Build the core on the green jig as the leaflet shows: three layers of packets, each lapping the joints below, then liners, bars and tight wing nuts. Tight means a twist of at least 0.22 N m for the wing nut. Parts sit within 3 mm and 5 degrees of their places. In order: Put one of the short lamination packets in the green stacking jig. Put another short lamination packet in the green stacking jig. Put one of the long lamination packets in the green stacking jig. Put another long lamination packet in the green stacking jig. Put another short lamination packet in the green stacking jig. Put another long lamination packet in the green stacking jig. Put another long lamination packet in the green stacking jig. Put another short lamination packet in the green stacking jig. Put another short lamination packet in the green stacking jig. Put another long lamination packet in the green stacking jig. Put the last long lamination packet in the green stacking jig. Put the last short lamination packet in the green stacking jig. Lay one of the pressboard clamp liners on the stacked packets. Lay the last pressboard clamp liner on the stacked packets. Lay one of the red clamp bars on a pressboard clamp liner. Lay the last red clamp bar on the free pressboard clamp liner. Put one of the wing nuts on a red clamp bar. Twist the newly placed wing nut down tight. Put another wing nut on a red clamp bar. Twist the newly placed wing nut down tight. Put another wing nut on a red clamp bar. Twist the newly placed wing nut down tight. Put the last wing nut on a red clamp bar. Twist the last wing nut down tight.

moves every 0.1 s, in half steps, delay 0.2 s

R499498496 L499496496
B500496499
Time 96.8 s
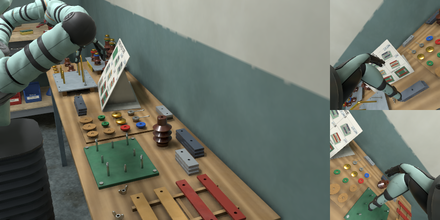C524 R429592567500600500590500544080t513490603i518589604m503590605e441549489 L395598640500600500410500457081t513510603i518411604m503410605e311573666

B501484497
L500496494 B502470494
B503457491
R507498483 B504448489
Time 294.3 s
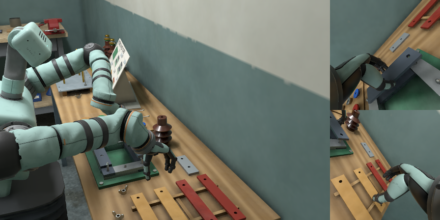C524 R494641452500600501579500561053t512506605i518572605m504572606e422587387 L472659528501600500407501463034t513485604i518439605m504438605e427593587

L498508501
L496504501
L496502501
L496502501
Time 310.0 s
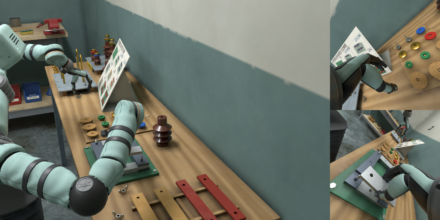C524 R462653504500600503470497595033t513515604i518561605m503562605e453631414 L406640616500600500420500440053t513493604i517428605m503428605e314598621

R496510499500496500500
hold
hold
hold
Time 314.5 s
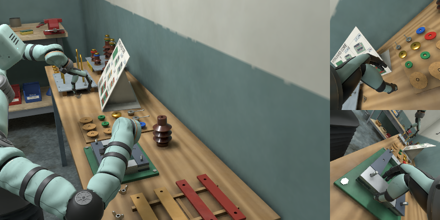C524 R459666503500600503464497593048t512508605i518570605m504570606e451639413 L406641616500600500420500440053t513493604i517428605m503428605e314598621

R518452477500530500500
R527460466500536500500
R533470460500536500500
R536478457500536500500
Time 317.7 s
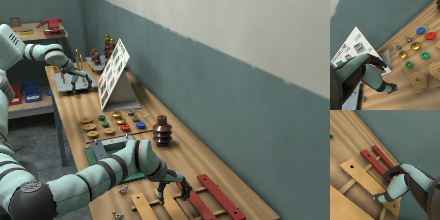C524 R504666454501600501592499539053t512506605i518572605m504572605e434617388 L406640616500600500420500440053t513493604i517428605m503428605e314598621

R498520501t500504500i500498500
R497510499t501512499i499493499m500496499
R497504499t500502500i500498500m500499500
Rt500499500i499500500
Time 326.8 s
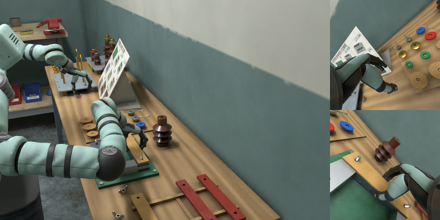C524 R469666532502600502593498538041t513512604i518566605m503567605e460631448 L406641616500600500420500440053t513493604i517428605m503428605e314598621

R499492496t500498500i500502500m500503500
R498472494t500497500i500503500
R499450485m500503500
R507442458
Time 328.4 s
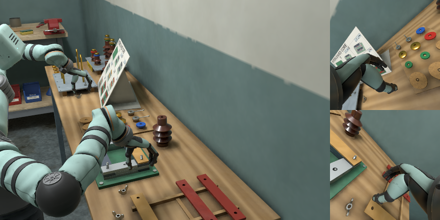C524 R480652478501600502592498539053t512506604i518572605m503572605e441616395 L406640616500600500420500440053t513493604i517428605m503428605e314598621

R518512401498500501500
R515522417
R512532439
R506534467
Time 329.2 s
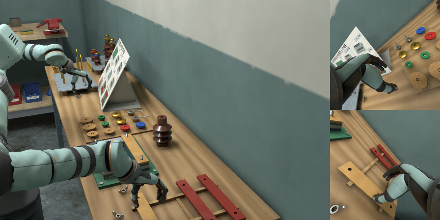C524 R487661447500600500592499539053t512506604i518572605m503572605e419595383 L406640616500600500420500440053t513493604i517428605m503428605e314598621

R498498501
hold
R498502501
R497522499
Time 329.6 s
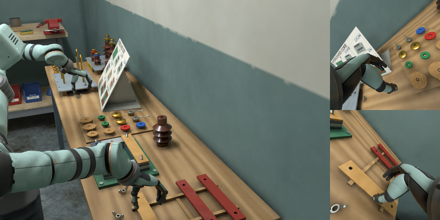C524 R487662447501600500592499539053t512506604i518572605m503572605e419595383 L406640616500600500420500440053t513493604i517428605m503428605e314598621

R496542499501500497500
R497542499
R497532499t500503500i500497500m500497500
R497520499499500498500t500506500i500496500m500498500
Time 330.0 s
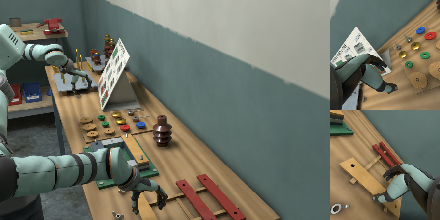C524 R486667447501600501592499539053t512506604i518572605m503572605e420598383 L406640616500600500420500440053t513493604i517428605m503428605e314598621

R498510501t500502500i500498500m500498500
R498504501t500507500i500495500m500497500
Rt500499500i500501500m500499500
Rt500499500i500501500
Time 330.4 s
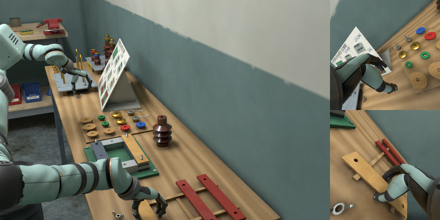C524 R487673447502600501592498539047t513510605i518569605m503570605e422601382 L406640616500600500420500440053t513493604i517428605m503428605e314598621

Rt500501500i500497500m500497500
Rt500504500i500495500m500495500
hold
Rt500505500i500495500m500495500
Rt500504500i500495500m500495500
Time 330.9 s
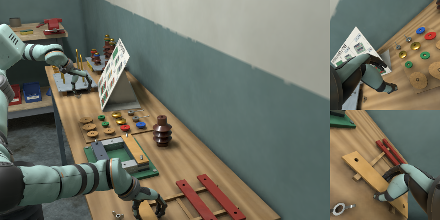C524 R487673447502600501592498539042t513512605i518566605m503567605e422602382 L406640616500600500420500440053t513493604i517428605m503428605e314598621

Rt500499500i500499500m500495500
Rt500505499i500497499m500499499
Rt501516497i499492498m500497499
Rt502525494i499486497m500495498
Rt502525494i499485497m500493498
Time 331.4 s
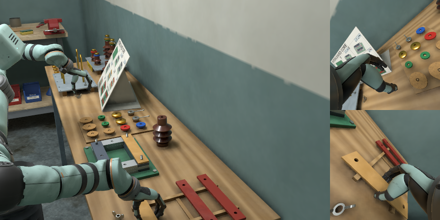C524 R487673447502600501592498539037t513513605i518562605m503562606e422602382 L406640616500600500420500440053t513493604i517428605m503428605e314598621

Rt502525493i500484496m500491497
Ri500483496
hold
hold
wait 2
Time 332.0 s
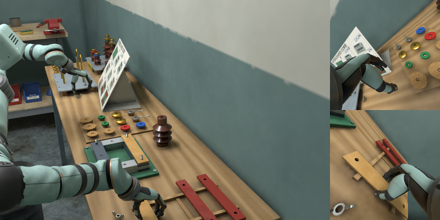C524 R487673447502600501592498539034t513516604i518562605m503562605e422602382 L406640616500600500420500440053t513493604i517428605m503428605e314598621

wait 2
R496472501
R494446506
R483430526
R472422549
R462436569
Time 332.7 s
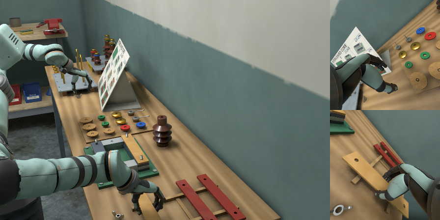C524 R486666448502600501592498539034t513516604i518562605m503562605e421598383 L406640616500600500420500440053t513493604i517428605m503428605e314598621

R455456582
R453470587e571572530
R451478590501500502500
R450486592
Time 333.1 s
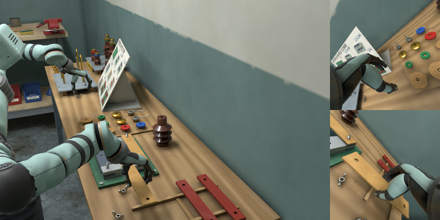C524 R477654464502600501592498539033t513516604i518562605m503562605e426604384 L406640616500600500420500440053t513493604i517428605m503428605e314598621

R449490595
R448494593
R450496592
R450498592
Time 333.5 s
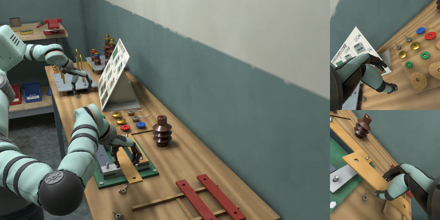C524 R466652485501600501592499539033t513516604i518562605m503562605e444617398 L406640616500600500420500440053t513493604i517428605m503428605e314598621

R448498591
R449498590
R451500588e522492619
R456508578e512500601
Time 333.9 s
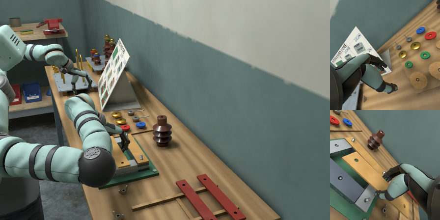C524 R455652506502600500592499539033t513516604i518562605m503562605e458618423 L406640616500600500420500440053t513493604i517428605m503428605e314598621

R465516560e503506581
R479522532e500520546
R492524509
R497514499
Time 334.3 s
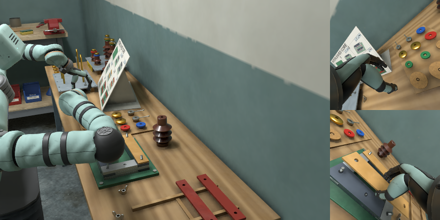C524 R447655522502600500592499539033t513516604i518562605m503562605e461616446 L405641616500600500420500440053t513493604i517428605m503428605e314598621

hold
hold
R499498498500502500500
R499498498
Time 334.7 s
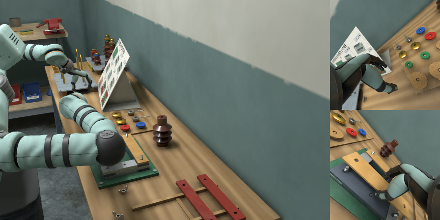C524 R447658522501600501592499539033t513516604i518562605m503562605e461619448 L406640616500600500420500440053t513493604i517428605m503428605e314598621

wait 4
R499496496
hold
hold
R489498493503500501500
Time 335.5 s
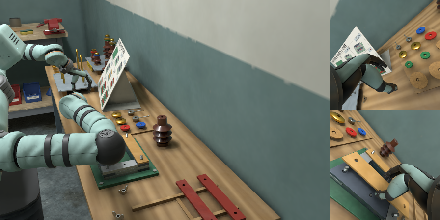C524 R447658522501600501592499538033t513516604i518562605m503562605e461619448 L406641616500600500420500440053t513493604i517428605m503428605e314598621

R479500488505500503500
R477500488
R480498490
R487498494
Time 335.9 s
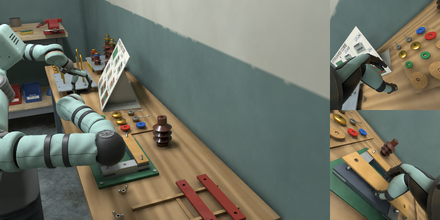C524 R444659521500600503592499538033t513516604i518562605m503562605e461619447 L406641616500600500420500440053t513493604i517428605m503428605e314598621

R492498496
R497500497
R499502498
R499504498
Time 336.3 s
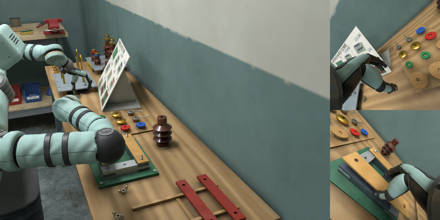C524 R442659520500600503592499538033t513516604i518562605m503562605e461617448 L406641616500600500420500440053t513493604i517428605m503428605e314598621

R497506497
R497508497
R499512498
R499512498
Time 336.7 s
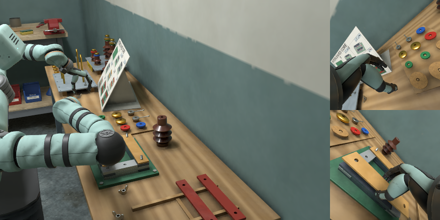C524 R442661520500600503592499538033t513516604i518562605m503562605e461619448 L406641616500600500420500440053t513493604i517428605m503428605e314598621

R497508497
R497504499
R499502498t501524493m501491498
hold
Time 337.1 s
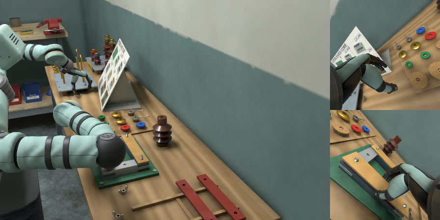C524 R442664520500600503592499538033t513516604i518562605m503562605e461621448 L406641616500600500420500440053t513493604i517428605m503428605e314598621

hold
R497498499
hold
hold
R499500498
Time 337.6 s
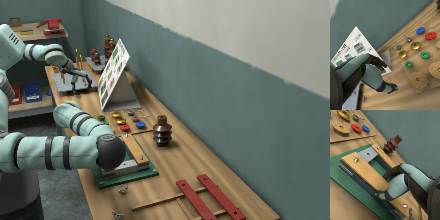C524 R442665520500600503592499538034t512516604i518562605m504562605e461622448 L406641616500600500420500440053t513493604i517428605m503428605e314598621

R497504499501502497500
R497504499e499516503
R499502498
R499502496
hold
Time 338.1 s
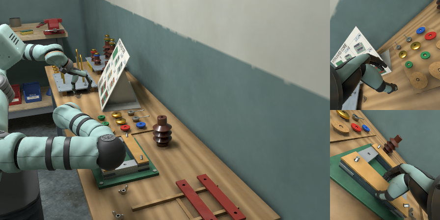C524 R442666521501600503593498537034t512516604i518562605m504562605e461623448 L406640616500600500420500440053t513493604i517428605m503428605e314598621

hold
Rt501519496i499488497m500494499
Rt500507499i500496499m500498499
Rt500499500i500501500m500501500
Rt500499500i500501500m500501500
Rt500498500i500502500m500502500
Rt500498500i500502500m500503500
Rt500495500i500506500m500506500
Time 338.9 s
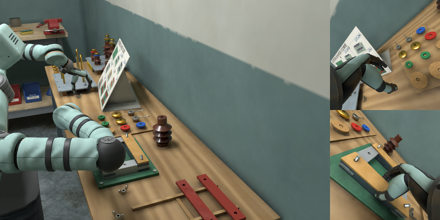C524 R442666520501600503593498537037t512513604i518563605m504564605e461624448 L406641616500600500420500440053t513493604i517428605m503428605e314598621

Ri500505500m500504500
Rt501498500
hold
R499492498m500501500
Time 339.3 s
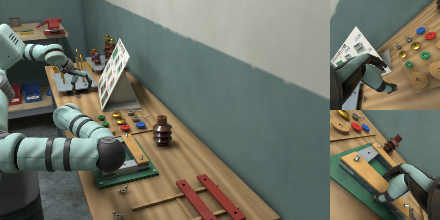C524 R442666520501600503593498537047t512509604i518569605m504568605e461624448 L406640616500600500420500440053t513493604i517428605m503428605e314598621

R501472497
R508452493
R535442478
R563444462
R581462452e492516418
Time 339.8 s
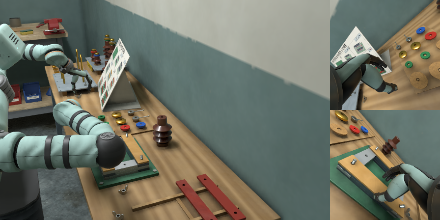C524 R443661520501600503593498537047t513509604i518569605m504569605e461619447 L406641616500600500420500440053t513493604i517428605m503428605e314598621

R589478450498500501500e487530422
R591488451
R591492451
R591498449
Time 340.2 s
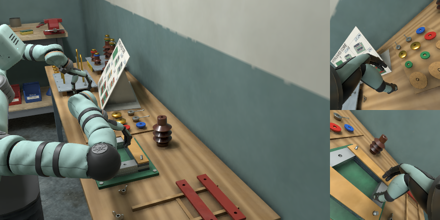C524 R460653511500600502593499537047t513509604i518569605m504569605e460620430 L406641616500600500420500440053t513493604i517428605m503428605e314598621

R591498449499500498500
R591498449
R591498449499498498500
R591498449
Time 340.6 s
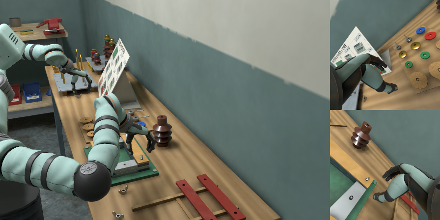C524 R480652500500600502593499538047t513509604i518569605m504569605e455624417 L406640616500600500420500440053t513493604i517428605m503428605e314598621

R591498451499500498500
R591498451
R591498451
R591498451
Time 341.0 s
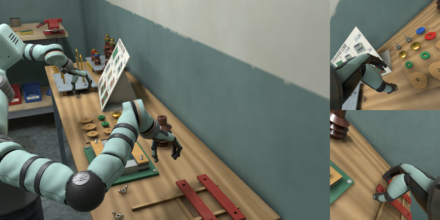C524 R501652489500600501592500538047t513509604i518569605m504569605e453626412 L406640616500600500420500440053t513493604i517428605m503428605e314598621

R589498452497500499500
R589504452
R586510455
R570522464
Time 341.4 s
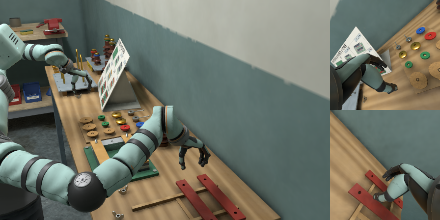C524 R522652478499600501592500539047t513509604i518569605m504569605e454628414 L406640616500600500420500440053t513493604i517428605m503428605e314598621

R552532472499500498500
R527532487
R508528498
R498516501
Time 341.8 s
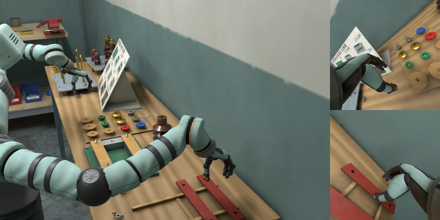C524 R538657469499600500592501539047t513509604i518569605m504569605e456629421 L406640616500600500420500440053t513493604i517428605m503428605e314598621

hold
hold
R498496501
R498500501
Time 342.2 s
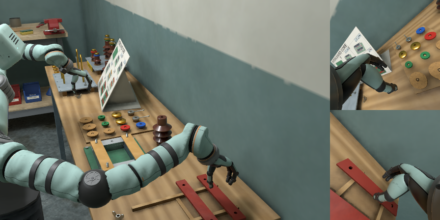C524 R540662469500600500592500539047t513509604i518569605m504569605e456631422 L406640616500600500420500440053t513493604i517428605m503428605e314598621

R496522501501500497500
R496542501503500495500
R497540499
R497530499t500503500i500497500m500497500
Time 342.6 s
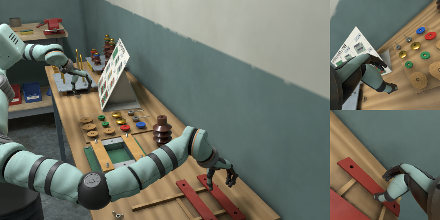C524 R540665469501600501592499539047t513509604i518569605m504569605e456633422 L406640616500600500420500440053t513493604i517428605m503428605e314598621

R496520499t500504500m500499500
R496512501t500512499i500492500m500496500
R498504501t500502500i500498500m500499500
Rt500499500i500501500m500499500
